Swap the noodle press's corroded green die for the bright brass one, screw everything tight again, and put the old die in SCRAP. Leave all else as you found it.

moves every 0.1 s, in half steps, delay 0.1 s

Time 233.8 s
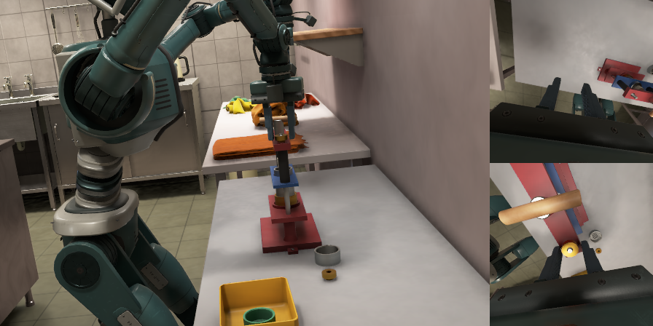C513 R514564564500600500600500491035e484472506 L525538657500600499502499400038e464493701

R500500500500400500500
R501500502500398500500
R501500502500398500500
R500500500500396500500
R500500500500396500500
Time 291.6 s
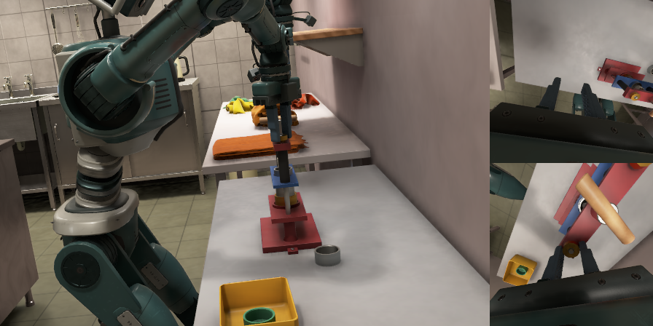C513 R514564564500600500582500557028e491484497 L525538657500600499502499400038e464493701

R500500500499604498500
R501500502500566500500
R502500501500530500500
hold
hold
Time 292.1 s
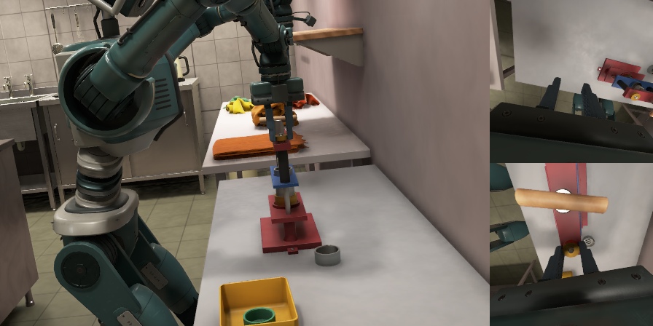C513 R514564564500600499599500512027e489480500 L525538657500600500502500400038e464493701

R502500501502504499512
hold
hold
hold
hold
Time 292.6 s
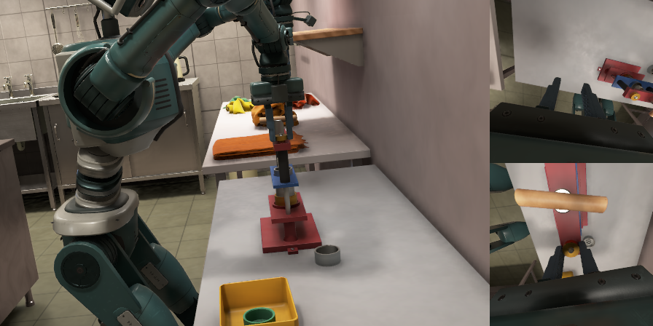C513 R514564564500600500599500511036e489480500 L525538657500600499502499400038e464493701

hold
R500496500
R500484500
R500470500500494500500
R498466501500466500500
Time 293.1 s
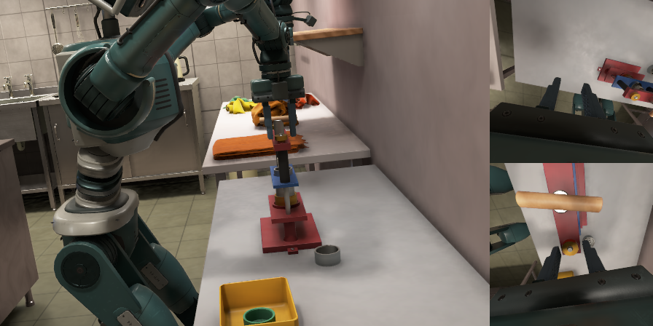C513 R514561564500600500599500511039e488479499 L525538657500600499502499400038e464493701

R499466502500434500500
R501470504498412501500
R502474506498402501500
R500478508501396502500
R498482509501396502500e509518495
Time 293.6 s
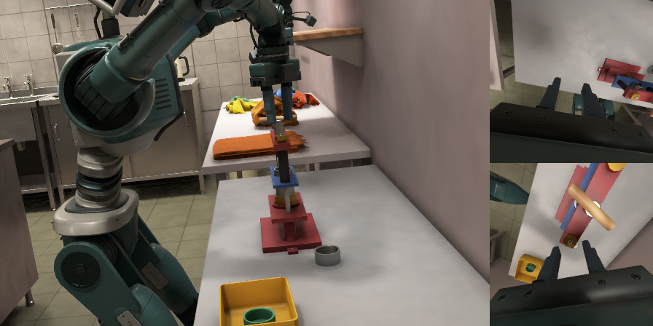C513 R514553565500600500561500579039e490483496 L525538657500600499502499400038e464493701

R499484511500396500500e511516501
R499484513500396500500e514518504
R500488515499396502500e514518506
R498490515499394502500
R499490517500394500500
